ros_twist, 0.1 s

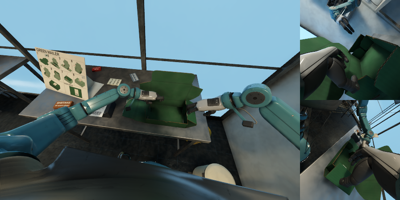R 398 -171 157, 19 3 -98, -1 100 3, 60, tips 15 8 125, 21 86 126, 4 79 125. L 479 42 85, 29 -42 -86, -9 88 -46, 33, tips 16 -12 108, 16 -78 108, 7 -43 74. Base. Head 11 53. Camera 109 14 596, 59 11 -80, 19 -98 0

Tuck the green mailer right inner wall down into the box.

right_twist: {linear: {x: 0.041, y: -0.084, z: -0.008}, angular: {x: 1.00, y: 0.36, z: -0.58}}
right_gripper: {position: 0.058}
right_thumb: {thumb_x: -0.008, thumb_y: -0.040, thumb_z: 0.000}
right_index: {index_x: 0.000, index_y: 0.000, index_z: 0.000}
right_middle: {middle_x: 0.001, middle_y: 0.035, middle_z: 0.010}
left_twist: {linear: {x: 0.000, y: 0.000, z: 0.000}, angular: {x: 0.00, y: 0.00, z: 0.00}}
left_gripper: {position: 0.037}
left_thumb: {thumb_x: 0.000, thumb_y: 0.000, thumb_z: 0.000}
left_index: {index_x: 0.000, index_y: 0.000, index_z: 0.000}
left_middle: {middle_x: 0.000, middle_y: 0.000, middle_z: 0.000}
cmd_vel: {linear: {x: 0.000, y: 0.000}, angular: {z: 0.00}}
head: {pan: 0.00, tilt: 0.00}
